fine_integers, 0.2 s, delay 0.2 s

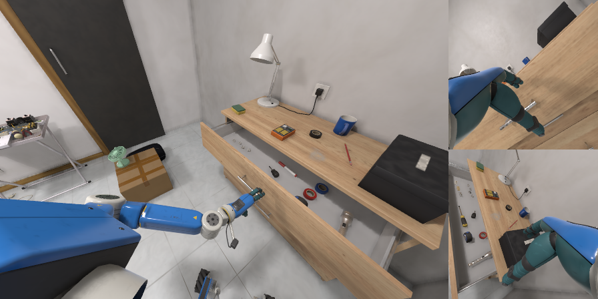R 454 -410 1140, 0 0 -100, 100 0 0, 96, tips 15 -12 123, 21 106 124, 4 106 125. L 481 1 714, 54 -37 -76, -64 42 -65, 96, tips 15 12 123, 21 -106 124, 4 -106 125. Base. Head 17 41. Camera 132 24 1312, 72 22 -66, 30 -96 0
45376,-40988,113957,-22190,-22198,5,9600,1500,-1199,12308,2123,10562,12426,403,10632,12533,48129,99,71440,-12680,23627,-8823,9600,1521,1204,12308,2116,-10570,12422,410,-10624,12529,0,0,0,3004,7194

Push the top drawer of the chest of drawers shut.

45435,-41011,113951,-22199,-22208,3,9600,1500,-1198,12309,2123,10560,12426,403,10630,12534,51264,-2844,69594,-12174,23623,-9179,9600,1522,1196,12311,2116,-10567,12423,410,-10621,12529,-3,0,1,3000,7200
